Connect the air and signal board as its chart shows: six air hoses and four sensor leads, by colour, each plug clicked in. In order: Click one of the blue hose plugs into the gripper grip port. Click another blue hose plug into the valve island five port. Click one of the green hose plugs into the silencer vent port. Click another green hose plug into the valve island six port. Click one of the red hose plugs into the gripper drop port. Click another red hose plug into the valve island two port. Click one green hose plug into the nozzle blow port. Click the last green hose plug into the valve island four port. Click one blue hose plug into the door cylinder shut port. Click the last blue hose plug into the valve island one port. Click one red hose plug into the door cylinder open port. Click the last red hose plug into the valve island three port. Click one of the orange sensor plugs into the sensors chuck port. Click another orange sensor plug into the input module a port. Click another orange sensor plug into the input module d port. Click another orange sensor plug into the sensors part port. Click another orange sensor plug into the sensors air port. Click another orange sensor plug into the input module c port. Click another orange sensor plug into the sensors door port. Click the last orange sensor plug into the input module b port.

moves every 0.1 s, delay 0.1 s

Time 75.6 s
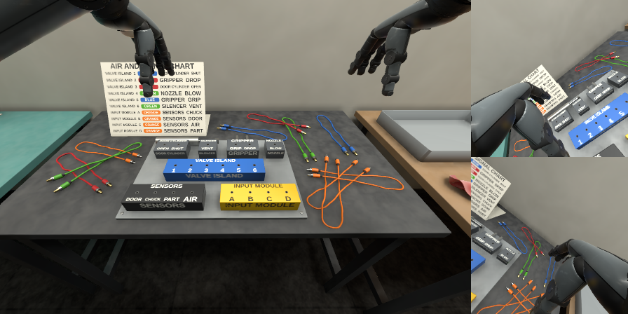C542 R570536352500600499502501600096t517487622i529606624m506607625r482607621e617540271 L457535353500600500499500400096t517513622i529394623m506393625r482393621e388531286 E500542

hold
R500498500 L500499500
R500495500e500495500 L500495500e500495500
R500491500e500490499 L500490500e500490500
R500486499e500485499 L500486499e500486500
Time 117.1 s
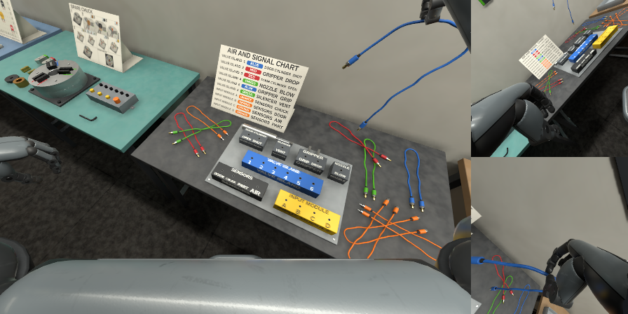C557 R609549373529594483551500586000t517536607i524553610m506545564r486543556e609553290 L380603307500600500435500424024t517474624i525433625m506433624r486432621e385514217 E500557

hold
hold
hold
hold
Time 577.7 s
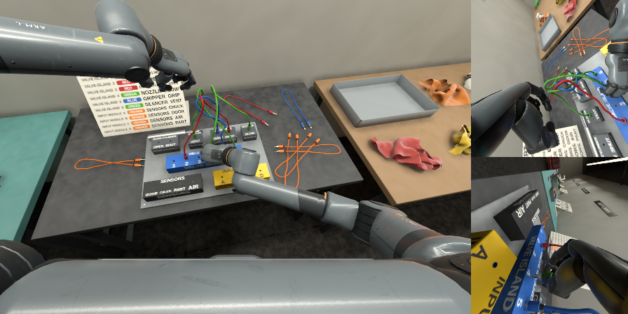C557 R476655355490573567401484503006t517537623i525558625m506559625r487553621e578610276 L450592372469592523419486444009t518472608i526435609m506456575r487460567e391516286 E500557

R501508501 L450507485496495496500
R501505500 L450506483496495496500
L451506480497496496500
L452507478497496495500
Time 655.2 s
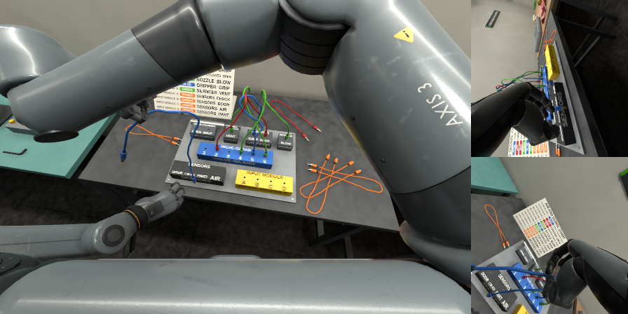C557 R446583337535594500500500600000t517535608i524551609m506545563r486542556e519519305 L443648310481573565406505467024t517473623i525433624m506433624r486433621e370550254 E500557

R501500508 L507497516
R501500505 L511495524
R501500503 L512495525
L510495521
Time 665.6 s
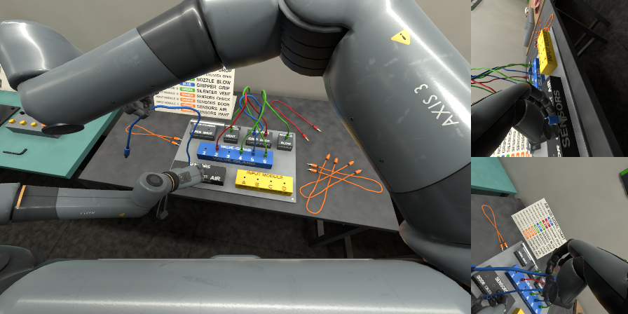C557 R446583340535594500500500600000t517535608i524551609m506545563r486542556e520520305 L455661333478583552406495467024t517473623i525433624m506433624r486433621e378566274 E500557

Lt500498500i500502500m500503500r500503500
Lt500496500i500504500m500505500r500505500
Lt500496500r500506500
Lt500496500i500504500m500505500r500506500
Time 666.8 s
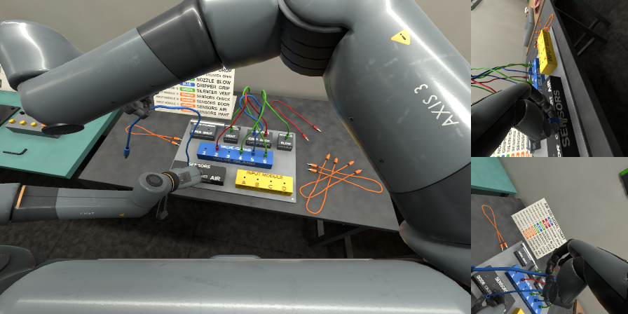C557 R446583340535594500500500600000t517535608i524551609m506545563r486542556e520520305 L455661333478583552406495467010t517469624i524445625m506440624r487448621e378566273 E500557

Lt501483495i500506497m500504499
Lt502480493i499508496m500505498r500499500
Lt502481493i499509496m500506497
Lt503480492i499510496m500509496
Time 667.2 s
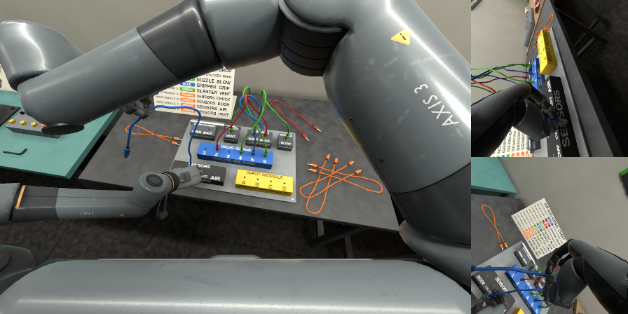C557 R446583340535594500500500600000t517535608i524551609m506545563r486542556e520520305 L455661333478583552406495467004t517464623i524447624m506439625r487448621e378566274 E500557

Lt503478491i499512495m500511495
hold
Lt504477491i499512495m500512495r500501500
hold
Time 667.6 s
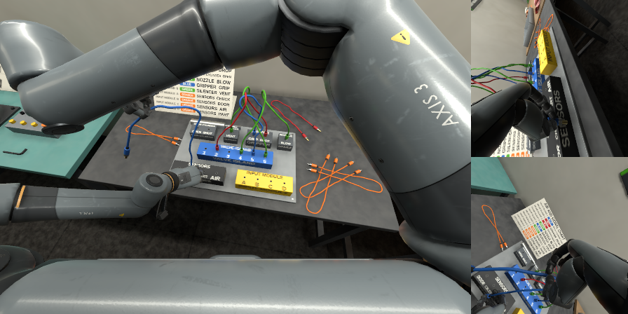C557 R446583340535594500500500600000t517535608i524551609m506545563r486542556e520520305 L455661333478583552406495467003t516463622i524448624m506439625r487447621e378566274 E500557

hold
Lt504474489i499514494m500514494r500501500
Lt505469485i499517492m500513495r500501500
Lt505467483i498519491m500514494
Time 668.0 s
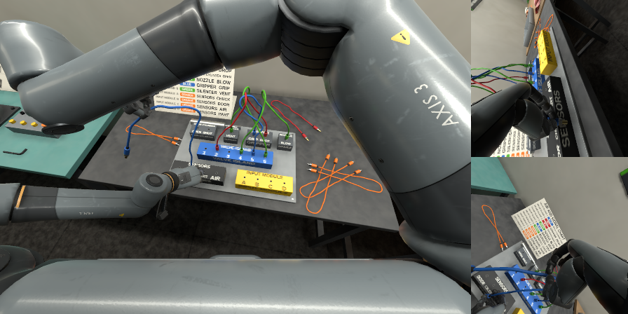C557 R446583341535594500500500600000t517535608i524551609m506545563r486542556e520520305 L455661333478583552406496467002t517462623i524448624m506439625r487448621e378566274 E500557

Lt505470485i499518491r500502499
Lt505469485
Lt504473487i499516492m500514494
Lt504476490i499515494m500513495
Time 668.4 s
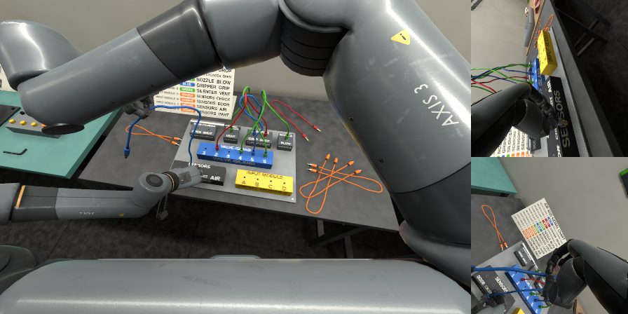C557 R446583341535594500500500600000t517535608i524551609m506545563r486542556e520520305 L455661333478583552406496467001t516461622i524448624m506439626r487449621e378566274 E500557

Lt503484494i499508496m500509496r500498500
Lt501498499i500496499m500502498r499491500
Lt501509500i501489500m500496498r499490500
Lt500510501i501486501r499492499
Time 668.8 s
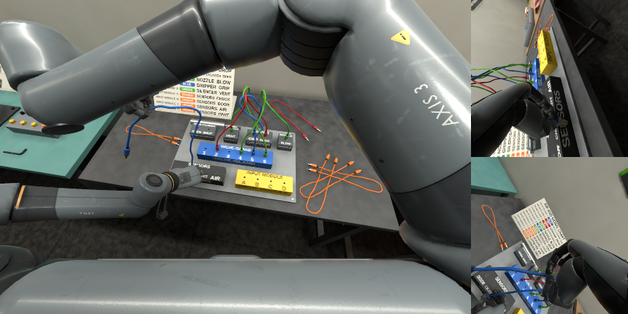C557 R446583341535594500500500600000t517535608i524551609m506545563r486542556e520520305 L455661333478583552406495467004t517463623i524446623m506438626r487444621e378566274 E500557

Lt500511501i501486501m500496499r499492500
Lt500506501i501494501m500498500
Lt500501500i500499500
Li500502500
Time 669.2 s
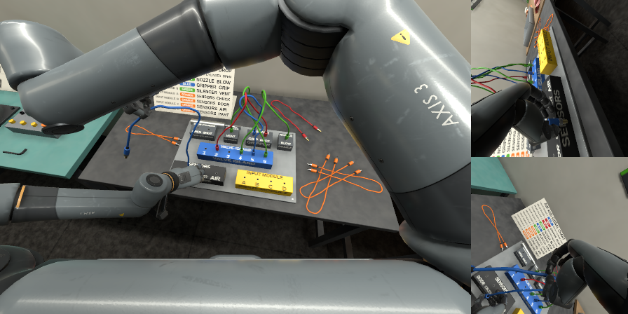C557 R446583340535594500500500600000t517535608i524551609m506545563r486542556e520520305 L455661333478583552406495467024t517474624i525432625m506434624r486435621e378566273 E500557

hold
hold
L500500501
hold
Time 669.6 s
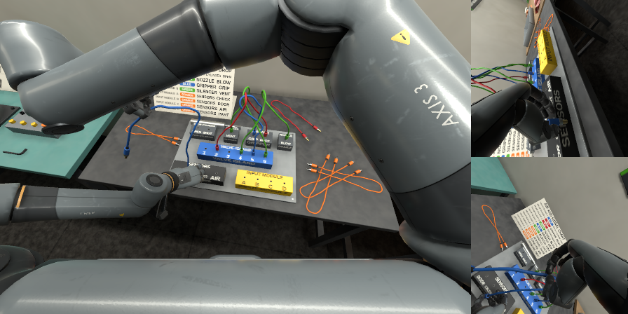C557 R446583340535594500500500600000t517535608i524551609m506545563r486542556e520520305 L455661333478583552406495467021t517472623i525434625m506434624r486434621e378566273 E500557

L500500501
hold
hold
hold
hold
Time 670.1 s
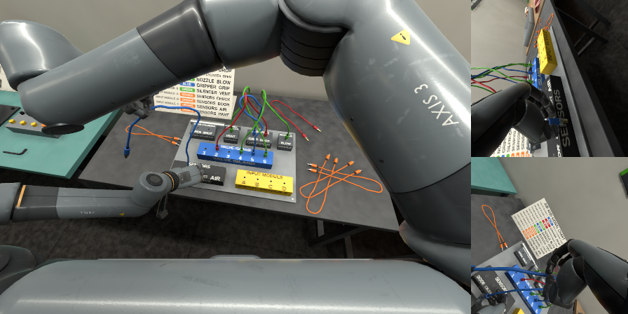C557 R446583340535594500500500600000t517535608i524551609m506545563r486542556e520520305 L455661334478583552406495467021t517472623i525434625m506434624r486434621e378566274 E500557

L501500500
hold
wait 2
Lt500496500i500505500m500504500r500505500
hold
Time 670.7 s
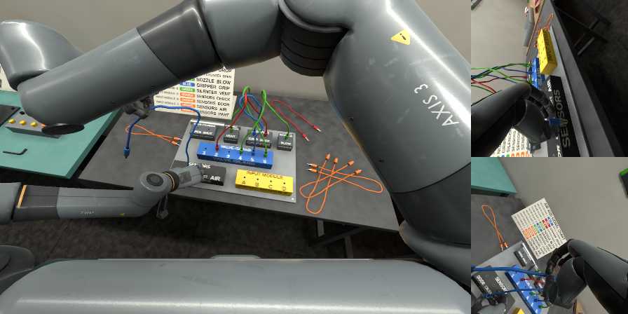C557 R446583340535594500500500600000t517535608i524551609m506545563r486542556e520520305 L455661334478583552406495467021t517472623i525434625m506434624r486434621e378566274 E500557

Lt500496500i500505500m500504500r500505500
Lt500496500i500505500m500504500r500505500
Lt500501500i500505500m500504500r500505500
Li500505500m500504500r500505500
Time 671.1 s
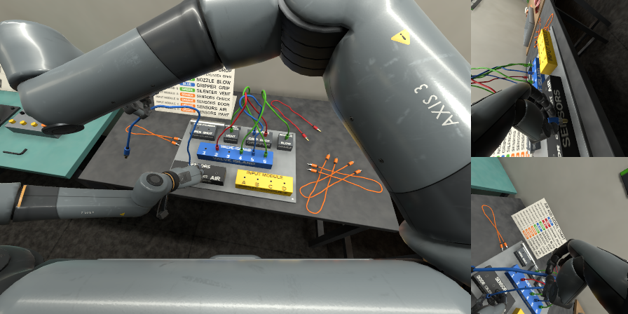C557 R446583340535594500500500600000t517535608i524551609m506545563r486542556e520520305 L455661334478583552406495467012t517468623i525440625m506439624r486440621e378566274 E500557

L501500500i499505500m500499500r500505500
Li499505500r500505500
Lt501491498i500504498m500502499
Lt502479494i499509496m500507498
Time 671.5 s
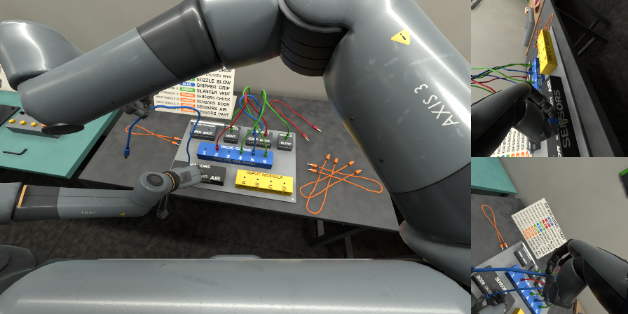C557 R446583340535594500500500600000t517535608i524551609m506545563r486542556e520520305 L455661334478583552406495467011t517471624i524445625m506440624r487446621e378566274 E500557

hold
Lt502482494i499509496
L500500500t503480492i499511495m500508496
Lt503477491i499513494m500510496
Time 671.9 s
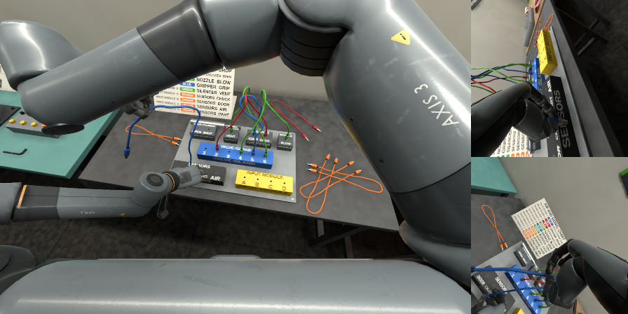C557 R446583341535594500500500600000t517535608i524551609m506545563r486542556e520520305 L455661334478583552406495467006t516466623i524446624m506440625r487448621e378566274 E500557

Li499512494m500510495
Lt503476490i499514494m500511495r500501500
Li499513495m500512495
Lt504476490r500502500
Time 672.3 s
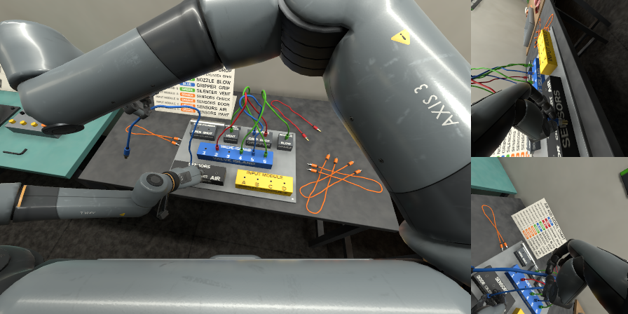C557 R446583340535594500500500600000t517535608i524551609m506545563r486542556e520520305 L455661333478583552406495467004t516465623i524448623m506440625r487448621e378566274 E500557

hold
Lt505471488i499515493
Lt505468485i499517492m500514494r500501500
Lt506464482i498519490m500515493r500501500
